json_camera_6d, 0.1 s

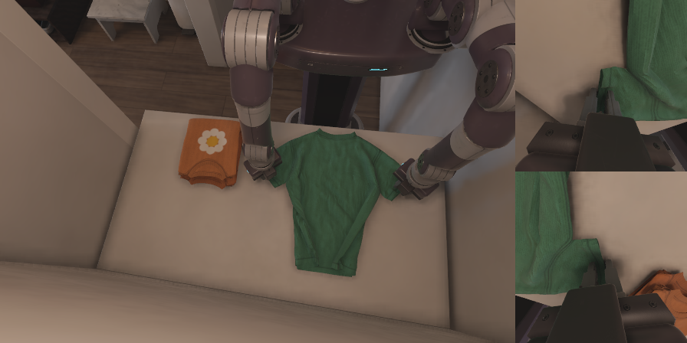R 25 3 960, 10 28 95, -84 54 -7, 18. L 416 46 905, 10 28 96, -62 -73 28, 18. Base. Camera 916, -9 -34 -94
{"right": {"position": [0.025, 0.003, 0.960], "rotation": [0.534, 0.794, -0.290, -0.839, 0.540, -0.066], "gripper": 0.018}, "left": {"position": [0.416, 0.046, 0.905], "rotation": [-0.778, 0.621, -0.095, -0.619, -0.734, 0.279], "gripper": 0.018}, "base": [0.000, 0.000, 0.000]}

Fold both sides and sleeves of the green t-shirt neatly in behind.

{"right": {"position": [0.027, 0.002, 0.963], "rotation": [0.532, 0.795, -0.291, -0.841, 0.537, -0.069], "gripper": 0.016}, "left": {"position": [0.414, 0.045, 0.908], "rotation": [-0.779, 0.620, -0.096, -0.619, -0.734, 0.278], "gripper": 0.016}, "base": [0.000, 0.000, 0.000]}
